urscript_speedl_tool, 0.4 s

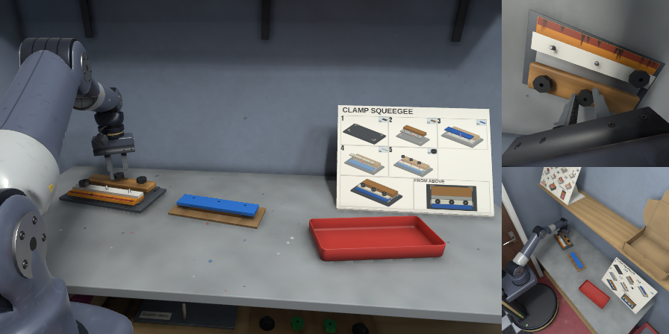R -396 400 900, 1 100 0, -94 1 -35, 28. Base. Camera 458, 0 38 92, 100 -1 0

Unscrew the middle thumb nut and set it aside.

speedl(in_tool([0.000, -0.002, 0.006, 0.00, 0.00, 0.00]), a=5)
rq_move(160)
set_base([0.000, 0.000, 0.000])
